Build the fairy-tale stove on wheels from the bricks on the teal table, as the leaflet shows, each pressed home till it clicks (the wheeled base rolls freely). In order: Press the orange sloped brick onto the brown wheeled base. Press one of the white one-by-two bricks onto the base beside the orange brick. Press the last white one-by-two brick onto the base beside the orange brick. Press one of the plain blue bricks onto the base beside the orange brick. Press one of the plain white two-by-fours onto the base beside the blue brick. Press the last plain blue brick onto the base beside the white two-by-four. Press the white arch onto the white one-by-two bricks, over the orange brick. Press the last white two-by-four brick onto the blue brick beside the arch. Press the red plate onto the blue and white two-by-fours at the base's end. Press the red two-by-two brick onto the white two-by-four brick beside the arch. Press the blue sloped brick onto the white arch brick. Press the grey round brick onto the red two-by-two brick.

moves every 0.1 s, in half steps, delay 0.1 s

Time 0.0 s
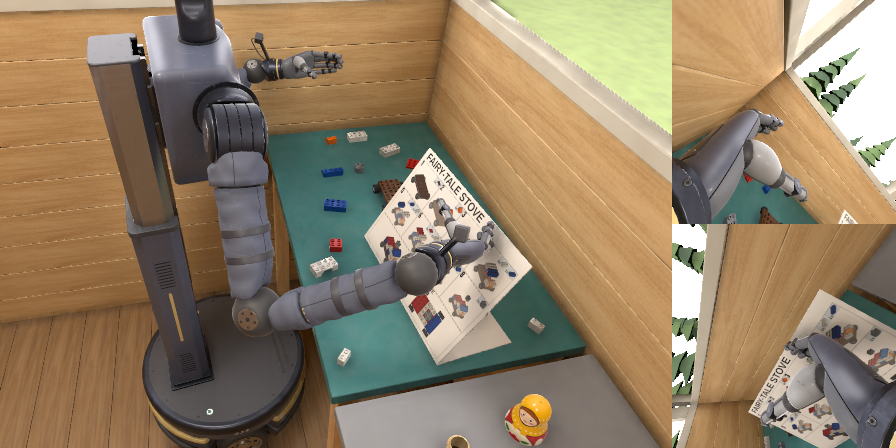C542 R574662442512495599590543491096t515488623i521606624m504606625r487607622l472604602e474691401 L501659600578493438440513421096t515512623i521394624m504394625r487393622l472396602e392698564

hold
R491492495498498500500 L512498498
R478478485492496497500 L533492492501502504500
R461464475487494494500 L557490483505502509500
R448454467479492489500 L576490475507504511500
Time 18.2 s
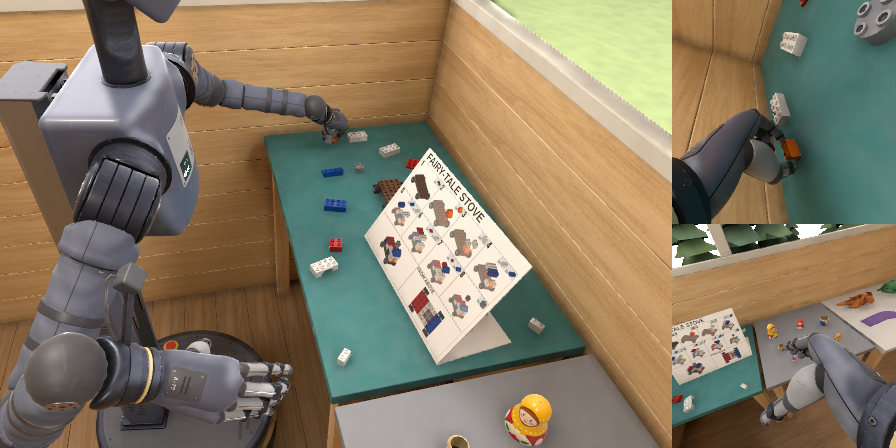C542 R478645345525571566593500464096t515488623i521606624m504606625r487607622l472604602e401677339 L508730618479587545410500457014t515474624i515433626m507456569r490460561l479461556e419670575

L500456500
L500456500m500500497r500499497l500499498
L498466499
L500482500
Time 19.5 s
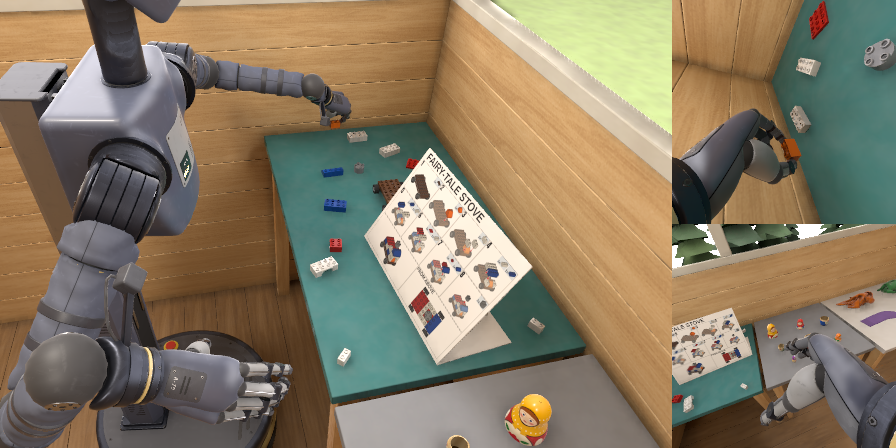C542 R478645345525571566593500464096t515488623i521606624m504606625r487607622l472604602e401677339 L511713615486586548404500472015t515474625i515433626m507455563r490457556l478458550e415658582

L518488476501536498500e492466514
L516494479501536498500e493468512
L516498479500536500500
L514502478500536500500
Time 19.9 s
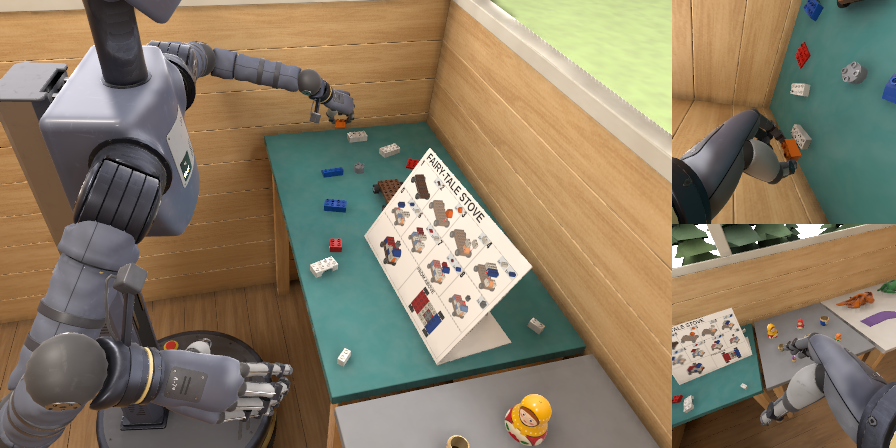C542 R478645345525571566593500464096t515488623i521606624m504606625r487607622l472604602e401677338 L515710610501586551400500501015t515474625i515433626m507455563r490457556l478458550e413649586

L515506481500536500500
L513512483500536500500
L513514483498536499500
L513516483498536499500
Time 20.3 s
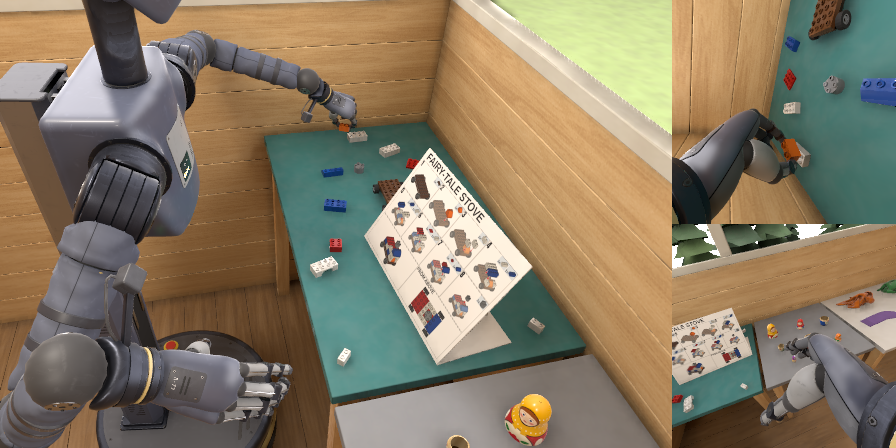C542 R478645345525571566593500464096t515488623i521606624m504606625r487607622l472604602e401677338 L519712606515586549404500528015t515474625i515433626m507455563r490457556l478458550e415643587

L512522484500534500500
L512528484500534500500
L511534486500532500500
L510538487501528498500
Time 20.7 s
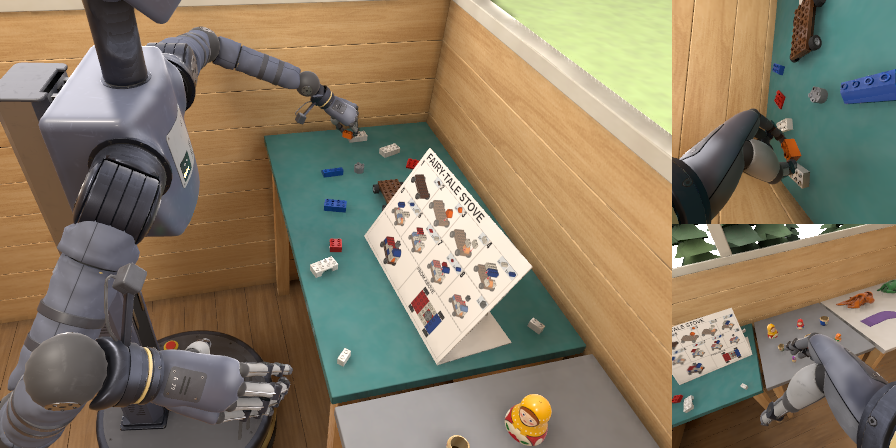C542 R478645345525571566593500464096t515488623i521606624m504606625r487607622l472604602e401677338 L522716603525586545412500548015t515474625i515433626m507455563r490457556l478458550e417643587

L507540491501522498500
L505538494500516500500
L502536497500510500500
L501534498
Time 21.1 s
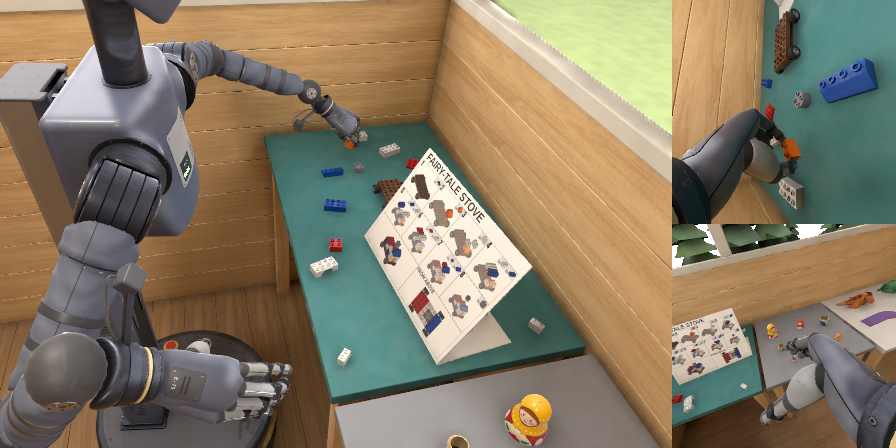C542 R478645345525571566593500464096t515488623i521606624m504606625r487607622l472604602e401677338 L524724601532586540422501562015t515474625i515433626m507455563r490457556l478458550e419652585

L500528500
L498520499
L499512502
L500506500
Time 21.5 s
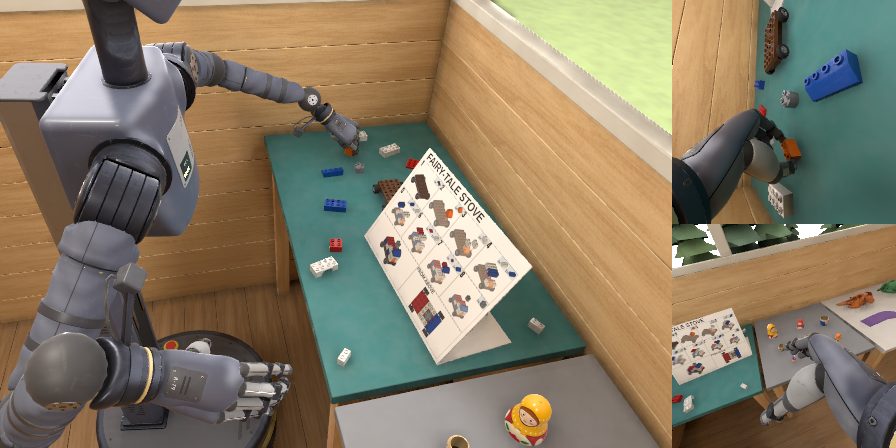C542 R478645345525571566593500464096t515488623i521606624m504606625r487607622l472604602e401677338 L524730600533586540423501563015t515474625i515433626m507455563r490457556l478458550e420658582

L500502500
Lt501483495
hold
hold
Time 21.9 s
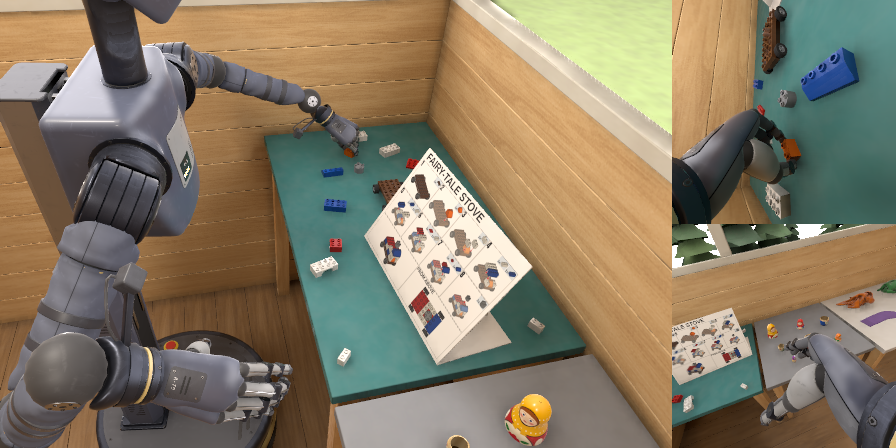C542 R478645345525571566593500464096t515488623i521606624m504606625r487607622l472604602e401677338 L524731600533586540423501563015t515474625i515433626m507455563r490457556l478458550e420658582

Lt500491498i501509498
Lt500500501i500501500
Lt500502500i500499500
Lt500502500i500497500
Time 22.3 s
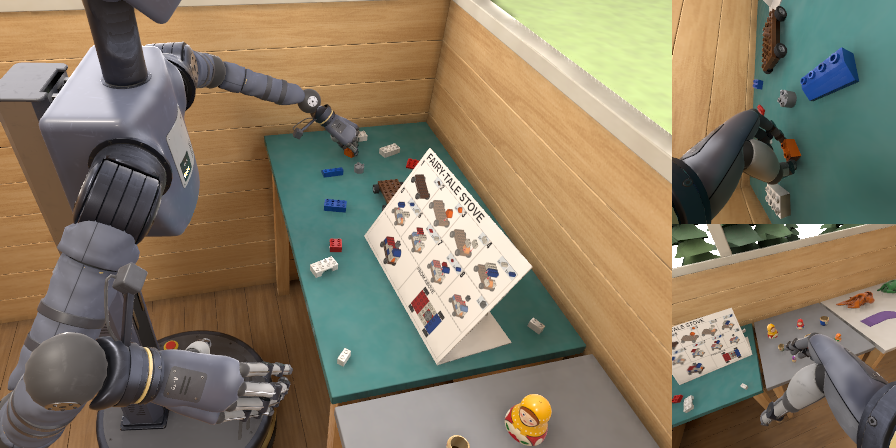C542 R478645345525571566593500464096t515488623i521606624m504606625r487607622l472604602e401677338 L524731600533586540423501563016t515475625i515432626m507455563r490457556l478458550e420658582

Lt500503500i500496500
Lt500506500i500494500m500501503r500501502l500501501
Lt500504500m500500506r501504504l501503503
Lm500502507r500501505l500502504
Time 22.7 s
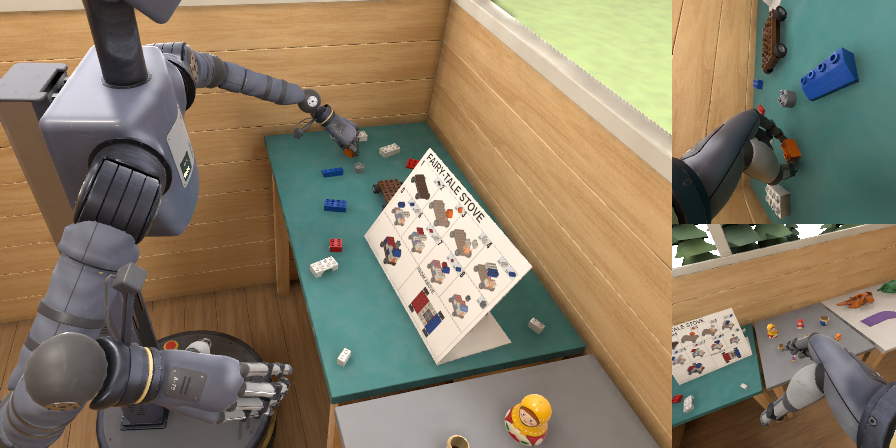C542 R478645345525571566593500464096t515488623i521606624m504606625r487607622l472604602e401677338 L524731600533586540423501563022t515479625i515428626m507456564r490457556l478458551e420658582

Li500500499m500500506r500501503l501501506
Lm500500505r500499505l501500505
L500494500
L500484500
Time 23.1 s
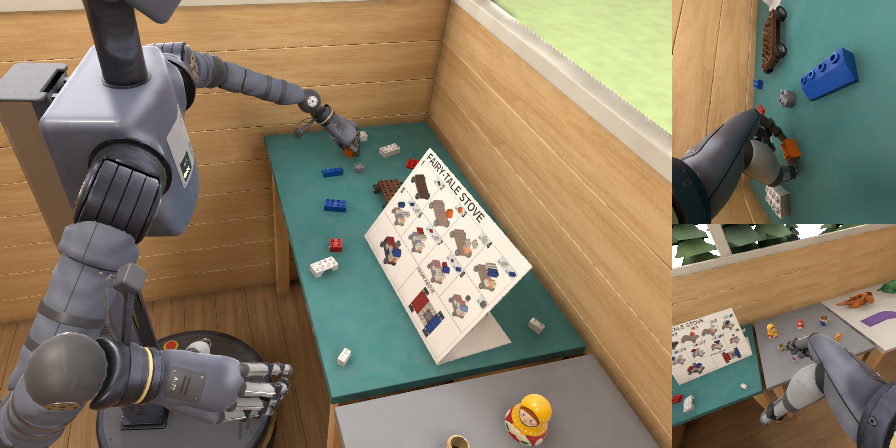C542 R478645345525571566593500464096t515488623i521606624m504606625r487607622l472604602e401677338 L524731600533586540423501563025t515481625i515426625m507457572r490459561l478460557e420658582

L500470500t500502500i500498501m500500501r500500502l500500502
L500452500
L500448500
L500454500r500501501
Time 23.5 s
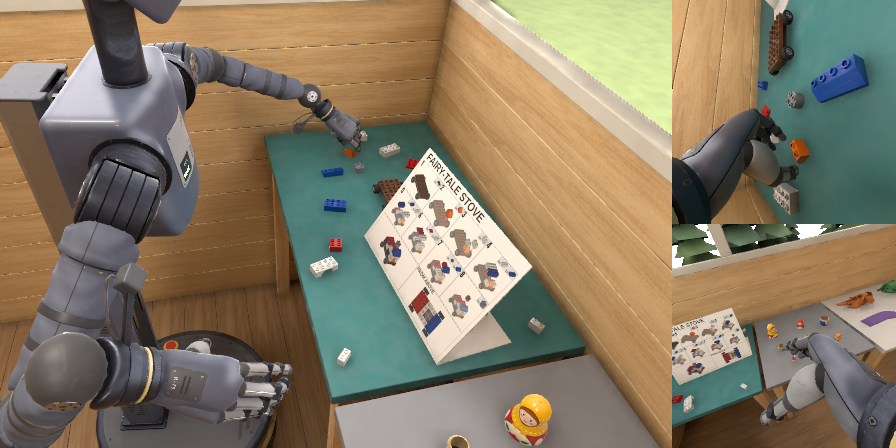C542 R478645345525571566593500464096t515488623i521606624m504606625r487607622l472604602e401677338 L524725600533585540423501563027t514482625i515424626m507456574r490459565l479461559e419653584

L500470500
L500484500
hold
hold
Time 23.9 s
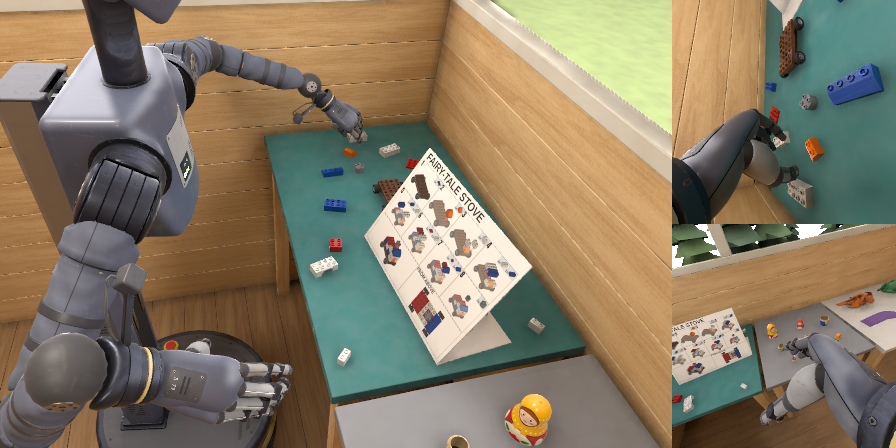C542 R478645345525571566593500464096t515488623i521606624m504606625r487607622l472604602e401677338 L524718600533586540423501563028t514483625i515424626m507456574r490460566l479461560e418648586

hold
L501500498496492502500t500502500i500498500
L501498498495484504500
L501496498494476505500
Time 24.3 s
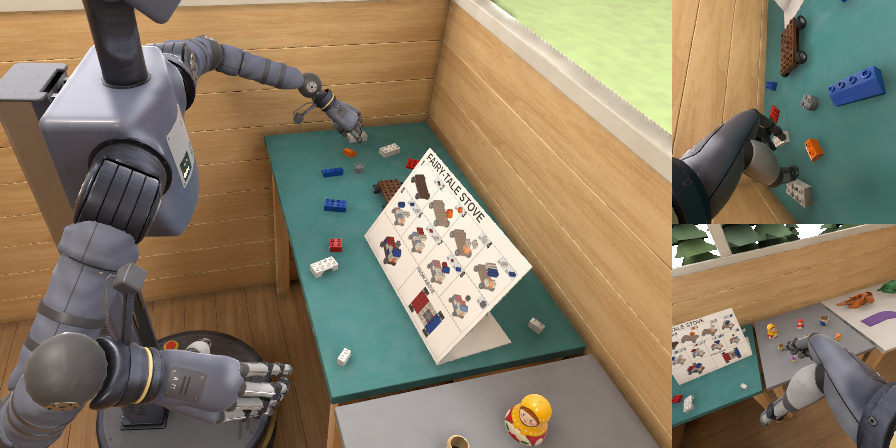C542 R478645345525571566593500464096t515488623i521606624m504606625r487607622l472604602e401677338 L524718600531587539420501560029t514483625i515423626m507456574r490460566l479461560e418648586

L500496497489470507500
L500496497488466506500
L500496497488466506500
L500498497486464505500
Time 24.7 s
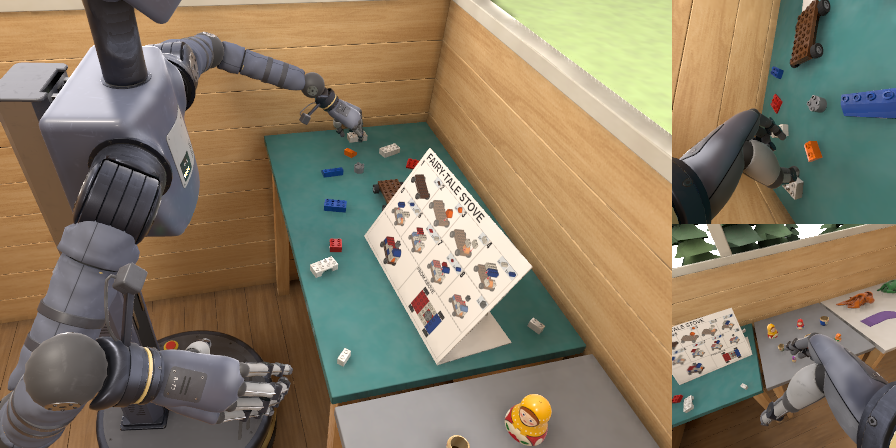C542 R478645345525571566593500464096t515488623i521606624m504606625r487607622l472604602e401677338 L523717600517591538408501539030t514484625i515422626m507456574r490460566l479461560e419646587

L501498498485464503500
L501500498485464503500
L501498498485464503500
L500498500485464503500e508510496
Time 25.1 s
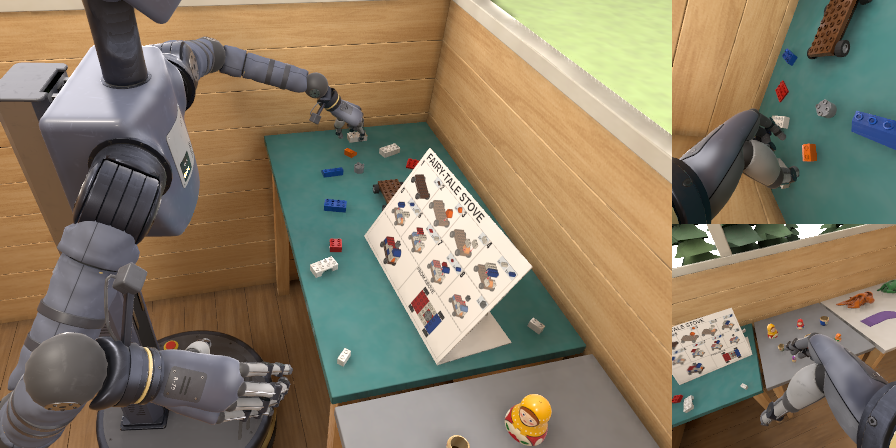C542 R478645345525571566593500464096t515488623i521606624m504606625r487607622l472604602e401677338 L523717599506595532401501516030t514484625i515422626m507456574r490460566l479461560e420649586

L500498500486464502500
L500500500487464500500
L500500500486464499500
L498500499484464498500
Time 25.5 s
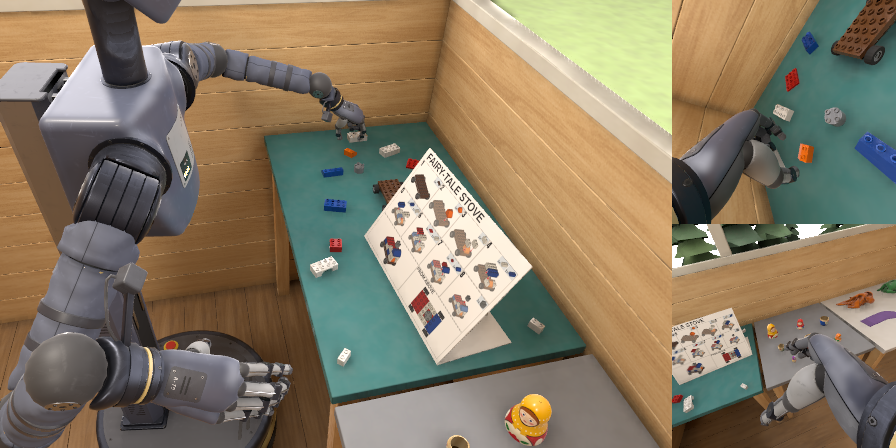C542 R478645345525571566593500464096t515488623i521606624m504606625r487607622l472604602e401677338 L523717599498598521401500486030t514484625i515422626m507456574r490460566l479461560e422652584

L499500502485464496500
L497502500487464497500
L497500500488464496500
L500498500488466493500
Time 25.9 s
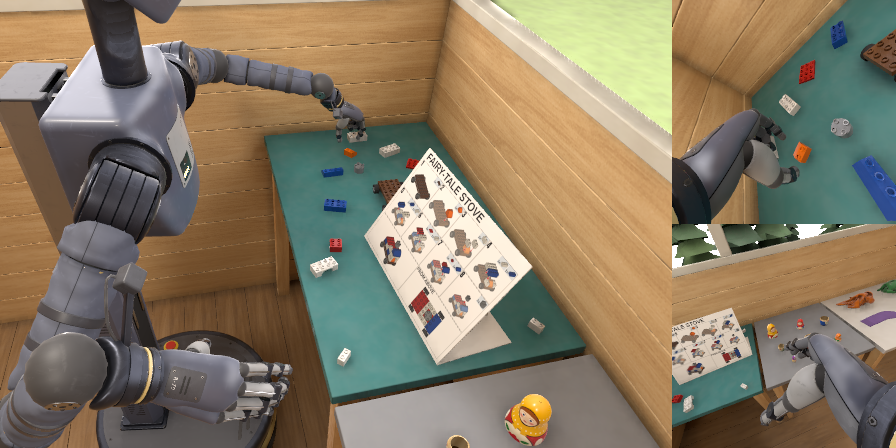C542 R478645345525571566593500464096t515488623i521606624m504606625r487607622l472604602e401677338 L522717599496599511407500464030t514484625i515422626m507456574r490460566l479461560e422655583

L500500500488466493500
L497500500488464493500
L497500500488464493500
L497502500489464491500
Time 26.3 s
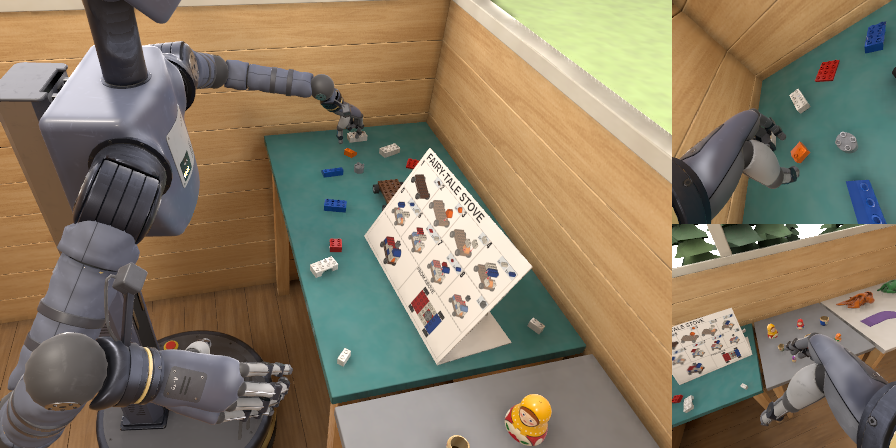C542 R478645345525571566593500464096t515488623i521606624m504606625r487607622l472604602e401677338 L522717598500600501420500441030t514484625i515422626m507456574r490460566l479461560e422659582

L497502500490464490500
L496502499490466490500
L497500500490466490500
L497502498491464488500
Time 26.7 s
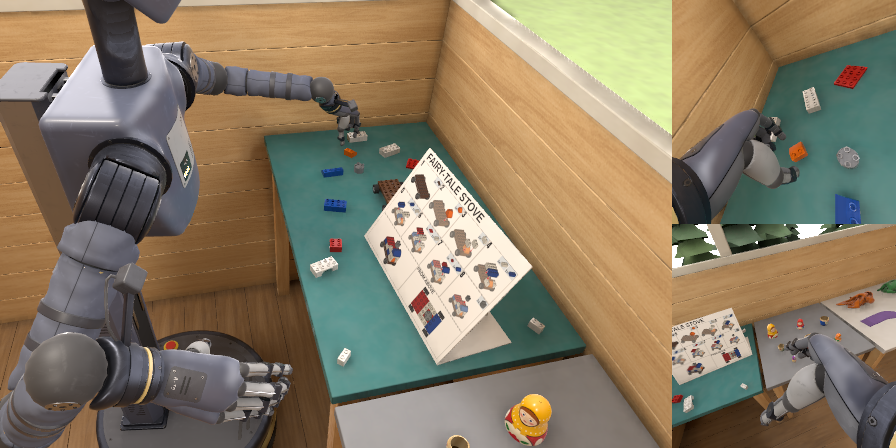C542 R478645345525571566593500464096t515488623i521606624m504606625r487607622l472604602e401677338 L522718598508599494438500422030t514484625i515422626m507456574r490460566l479461560e421663580

L497500498493466489500
L498500499495480494500
hold
L499502502500498500500
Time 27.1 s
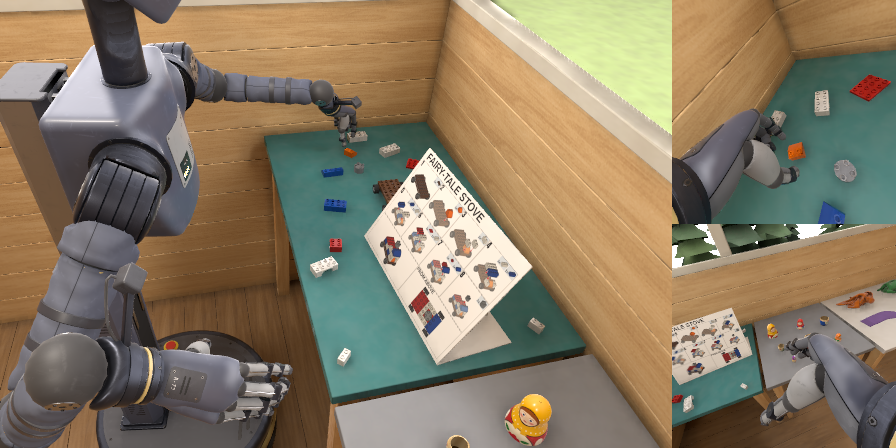C542 R478645345525571566593500464096t515488623i521606624m504606625r487607622l472604602e401677338 L522718598516598491454500411030t514484625i515422626m507456574r490460566l479461560e421667577

L500500500
hold
L500500500501498498500
L498500499499486494500
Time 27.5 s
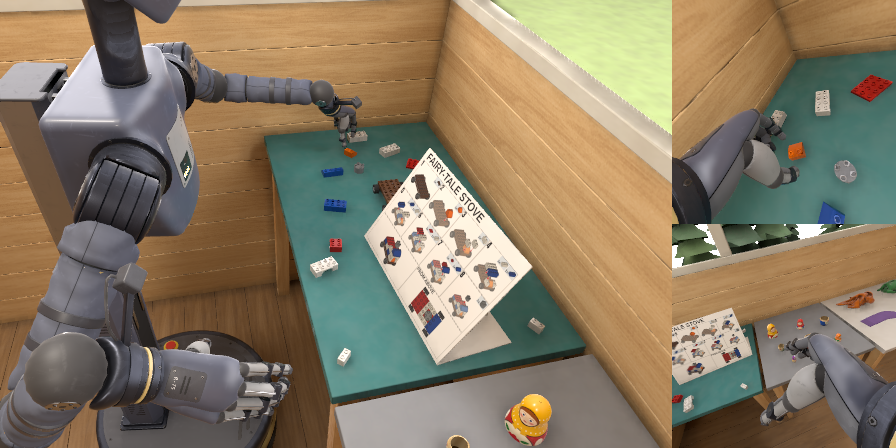C542 R478645345525571566593500464096t515488623i521606624m504606625r487607622l472604602e401677338 L522718598516598492455500411030t514484625i515422626m507456574r490460566l479461560e421667577

L497500498496474489500
L496502499494466488500
L495504496495464486500e502524484
L497502498497464485500
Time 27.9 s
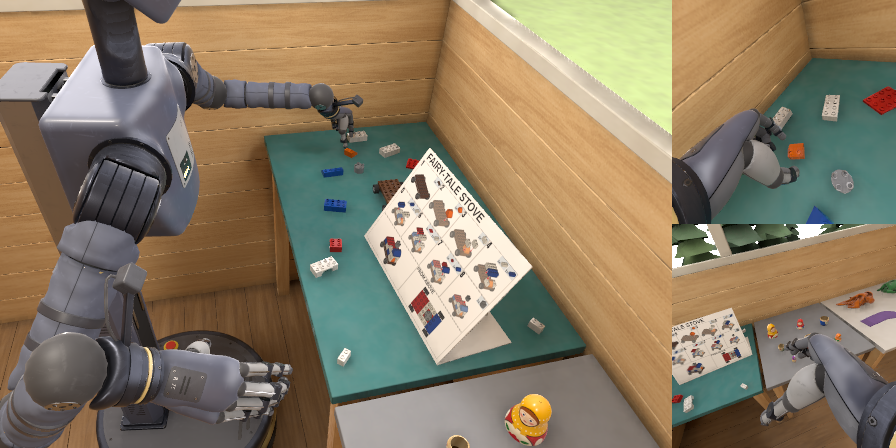C542 R478645345525571566593500464096t515488623i521606624m504606625r487607622l472604602e401677338 L521718598525597493473500404030t514484625i515422626m507456574r490460566l479461560e421671574

L497502498498464486500
L497502498498464486500
L496502495500464487500
L495502496501464486500
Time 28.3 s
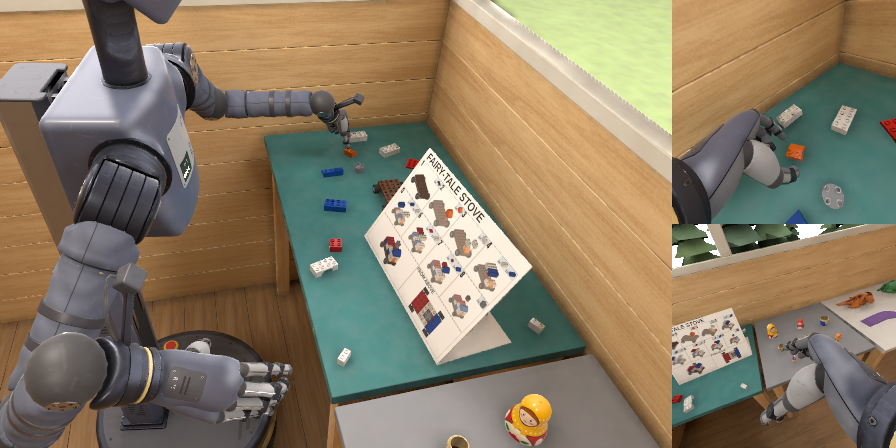C542 R478645345525571566593500464096t515488623i521606624m504606625r487607622l472604602e401677338 L521718597536593500499500400030t514484625i515422626m507456574r490460566l479461560e422677570

L498502496501464486500
L498502496503464487500
L498504496503464487500
L496506495505464486500e519520472
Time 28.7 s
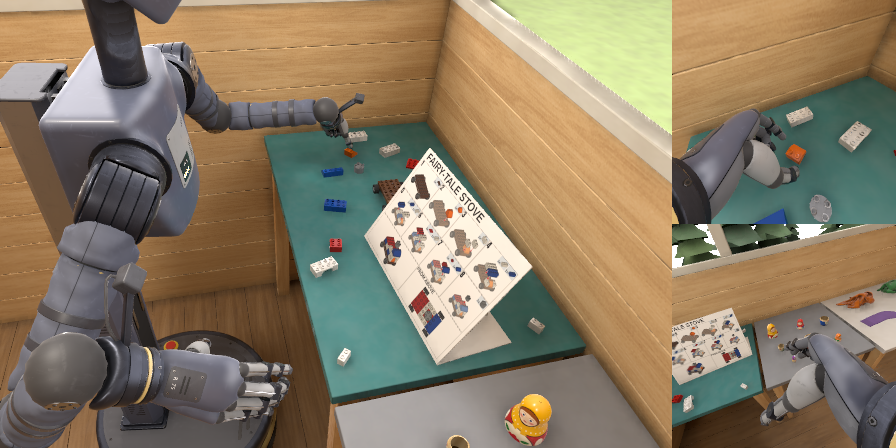C542 R478645345525571566593500464096t515488623i521606624m504606625r487607622l472604602e401677338 L521718597544589512526500403030t514484625i515422626m507456574r490460566l479461560e425683564

L498504496505464486500
L499502494507466488500
L498504493507466488500
L499504494507464488500
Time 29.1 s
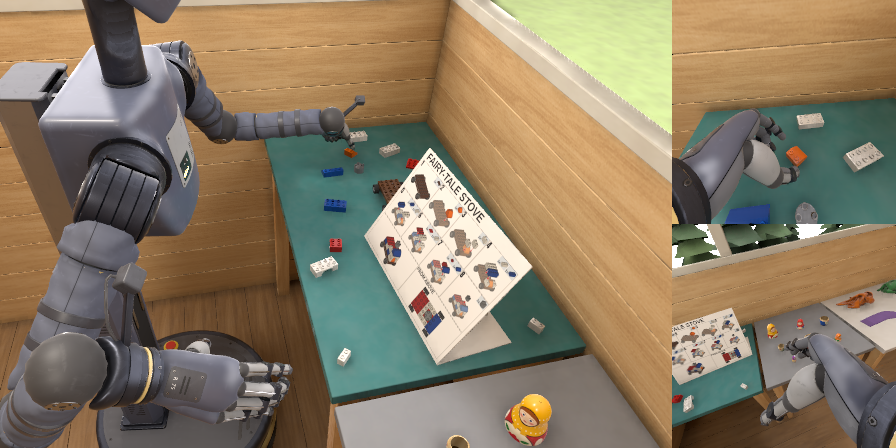C542 R478645345525571566593500464096t515488623i521606624m504606625r487607622l472604602e401677338 L520719596548583530553500415030t514484625i515422626m507456574r490460566l479461560e431689556

L499506494509464489500
L499506494510468490500
L501506496509472492500
L500504497505478494500
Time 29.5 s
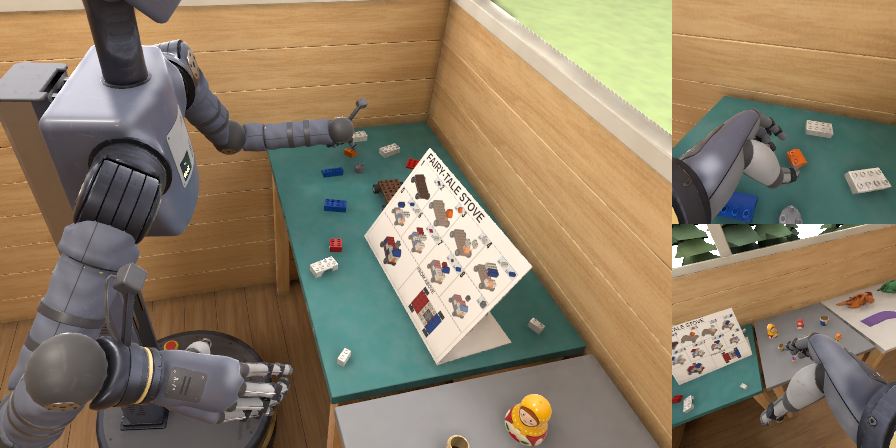C542 R478645345525571566593500464096t515488623i521606624m504606625r487607622l472604602e401677338 L520720596545577544570500428030t514484625i515422626m507456574r490460566l479461560e436691550

L500502497504484495500
L500504497504490498500
L501504498503494500500
L500502500501496498500
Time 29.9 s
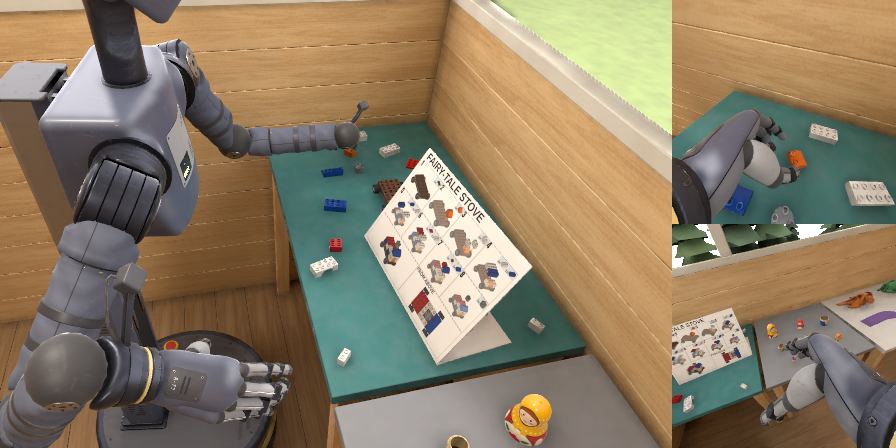C542 R478645345525571566593500464096t515488623i521606624m504606625r487607622l472604602e401677338 L520721596542575552577500437030t514484625i515422626m507456574r490460566l479461560e441692546

hold
hold
hold
L509510512
L517522523e517490508
